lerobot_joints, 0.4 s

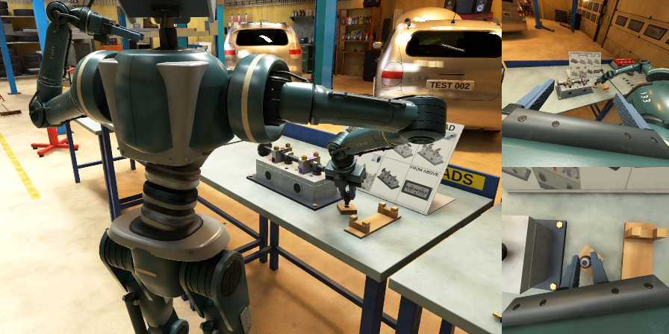R joints 74 71 -106 117 -139 54 75, 442 -332 59, 46 -6 -89, -16 -99 -1, 20. L joints 17 66 61 132 -48 88 7, 239 270 531, 55 -77 -31, -81 -58 0, 110. Torso joints 488. Base. Camera -661 -530 554, 84 41 -35, 43 -90 -1
{"right_j1.pos": 73.9, "right_j2.pos": 71.2, "right_j3.pos": -105.7, "right_j4.pos": 116.9, "right_j5.pos": -139.2, "right_j6.pos": 54.0, "right_j7.pos": 75.2, "right_grip.pos": 18, "left_j1.pos": 16.5, "left_j2.pos": 66.3, "left_j3.pos": 61.1, "left_j4.pos": 132.4, "left_j5.pos": -47.5, "left_j6.pos": 87.7, "left_j7.pos": 7.4, "left_grip.pos": 100, "t1.pos": 487.6, "forward.pos": 0.0, "left.pos": 0.0, "turn_left.pos": 0.0}

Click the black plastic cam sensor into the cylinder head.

{"right_j1.pos": 86.6, "right_j2.pos": 67.5, "right_j3.pos": -103.7, "right_j4.pos": 122.9, "right_j5.pos": -127.0, "right_j6.pos": 64.9, "right_j7.pos": 70.4, "right_grip.pos": 9, "left_j1.pos": 16.7, "left_j2.pos": 67.1, "left_j3.pos": 60.9, "left_j4.pos": 131.9, "left_j5.pos": -47.3, "left_j6.pos": 87.4, "left_j7.pos": 7.4, "left_grip.pos": 100, "t1.pos": 484.1, "forward.pos": 0.0, "left.pos": 0.0, "turn_left.pos": 0.0}
